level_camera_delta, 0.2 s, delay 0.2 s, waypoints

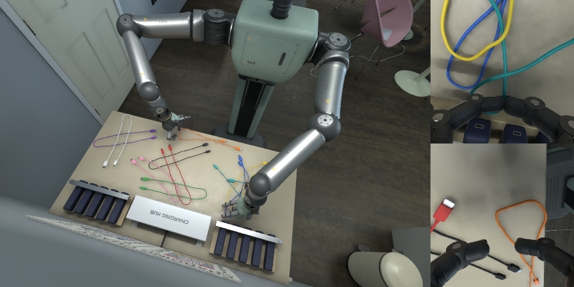R -157 908 532, 25 97 -2, 38 -8 92, 25, tips 0 -22 129, 23 101 130, 0 20 131, -23 102 129. L 167 923 134, -4 99 -10, 100 3 -9, 0, tips 0 10 128, 23 -87 141, 0 -5 131, -23 -87 141. Base. Camera 966, 4 89 46, 100 -5 0

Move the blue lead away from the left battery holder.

R500500500500500500499t500500500i500500500m500500500r500501499 L477463508500500500500t500498499i500501500m500505497r500495497 B500501500
